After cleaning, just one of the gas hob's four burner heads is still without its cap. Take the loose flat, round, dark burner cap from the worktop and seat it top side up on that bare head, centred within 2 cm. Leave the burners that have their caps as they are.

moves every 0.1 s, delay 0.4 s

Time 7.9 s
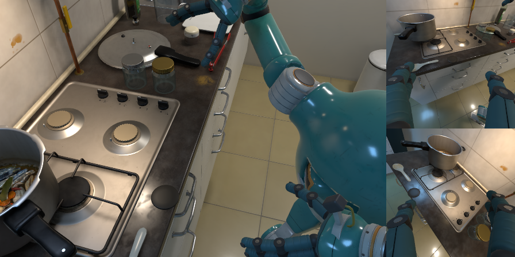C547 R496606424426560471445469578126t500425646i512574647m488574647e546623494 L534630319430546554562502578126t500575645i512426647m488426647e593659243

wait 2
R498502498499501498500
R495504494496502496500e492499498
R493506490494503494500e486498496
R491509486493504492500e482497494
R489512482491506489500e479495492
R487514479490508487500e474494489
R487516475490509485500e471493486
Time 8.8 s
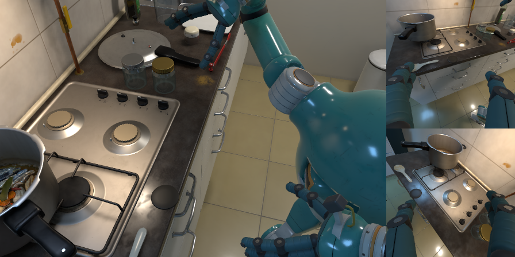C547 R495608422428562470445475580126t500425646i512574647m488574647e545623493 L534630319430546554562502578126t500575645i512426647m488426647e593659243

R487519471491511484500e469491483
R488521469492513484500e468490480
R490522467492515484500
R492525466494518484500
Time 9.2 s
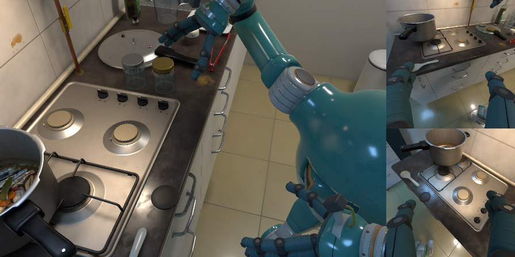C547 R490613414436570468451495587126t500425646i512574647m488574647e535621490 L534629319430546554562502578126t500575645i512426647m488426647e593659243

R494526467496519484500e469488471
R495526468497520486500e473486470
R497525470499522489500e476484468
R499527472501522490500e478485466
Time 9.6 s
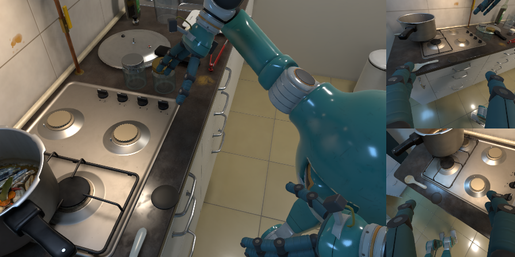C547 R486623400449581471472516595126t500425646i512574647m488574647e522616481 L534630319430546554562502579126t500575645i512426647m488426647e593659243

R500525475501522493500e482486467
R501523479502522496500e485486468
R501521483503521498500e488486469
R501519485503519500500e490488471
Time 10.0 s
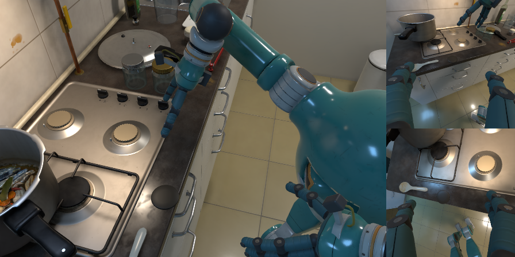C547 R484635387459590485507520598126t500425646i512574647m488574647e509610467 L534630319430546554562502578126t500575645i512426647m488426647e593659243

R501516488502517501500e493490475
R501513492502514502500e495492479
R500511494502511502500e497493483
R500508496501509502500e498495487
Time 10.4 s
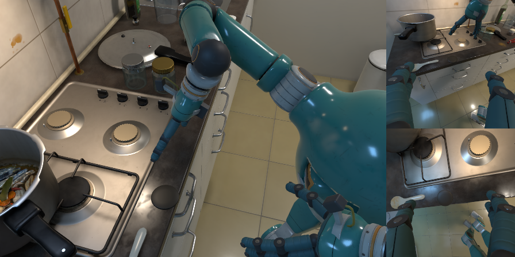C547 R485645378462592501539515591126t500425646i512574647m488574647e502604452 L534629319430546554562502579126t500575645i512426647m488426647e593659243

R500505497501506501500e499496492
hold
hold
R500500500500500501500
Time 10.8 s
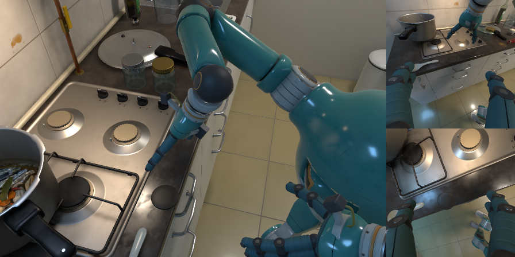C547 R485651375460591512556513582126t500425646i512574647m488574647e500600443 L534630319430546554562502578126t500575645i512426647m488426647e593659243

R500500500
R500500500500500500500
R500501499499502499500t500507500i500493500m500493500
R499504497498505498500t500512500i500488500m500488500
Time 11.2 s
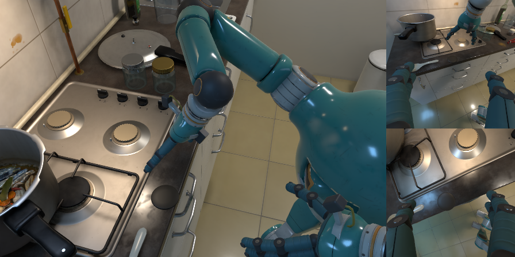C547 R485651375460591514559513580126t500425646i512574647m488574647e500599440 L534630319430546554562502578126t500575645i512426647m488426647e593659243

R498507494497508497500t500511500i500489500m500489500
R497510491495511495500t500509499i500490499m500490499
R496512490495513494500t500507500i500489500m500489500
R496513491495514494500t500506500i500489500m500489500
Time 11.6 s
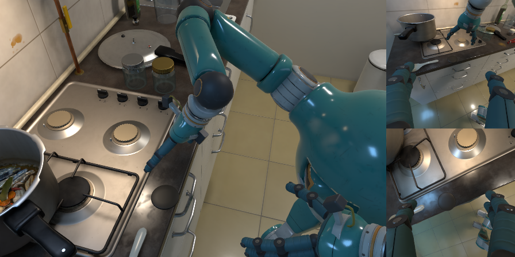C547 R485652374461591514561514578123t500429646i512569647m488569647e500599440 L534630319430546554562502578126t500575645i512426647m488426647e593659243

R496513492494515495500t500506500i500495500m500495500
R496513492494515495500t500507500i500496500m500496500
R497514493494514494500i500500499m500500499
R496514494494514494500t500502500i500494500m500494500
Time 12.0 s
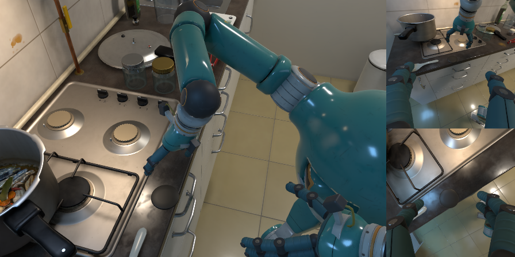C547 R484656371470594515574513566096t500441646i512555647m488555647e498600437 L534630319430546554562502578126t500575645i512426647m488426647e593659243

R496514495494514494500t500499500i500498500m500498500
R497515495495514494500t500501500i500497500m500497500
R497516495495514495500t500513500i500490500m500490500
R497516496494514495500t500503500i500499500m500499500e498506503
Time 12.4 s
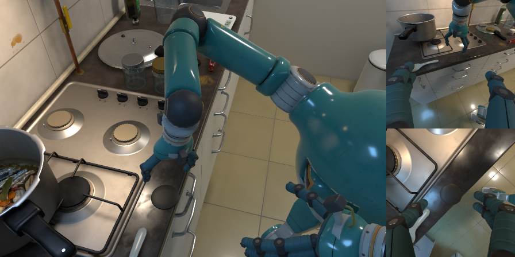C547 R483662367481598512588511546085t500448646i512550646m488550646e496603435 L534630319430546554562502578126t500575645i512426647m488426647e593659243

R496515498494513495500i500503500m500503500e499505505
R497513499495512495500
R498511499496510496500
R498508499497506498500
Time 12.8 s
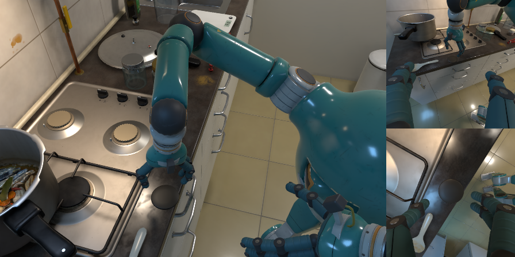C547 R481669365492599507597506525072t500454646i512543647m488543647e494607435 L534630319430546554562502578126t500575645i512426647m488426647e593659243

R499505500499503499500
R500502500500502499500
hold
hold
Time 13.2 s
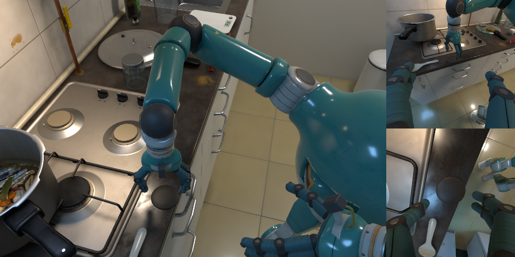C547 R480675364499600501600501509079t500451646i512548647m488548647e493609437 L534630319430546554562502578126t500575645i512426647m488426647e593659243

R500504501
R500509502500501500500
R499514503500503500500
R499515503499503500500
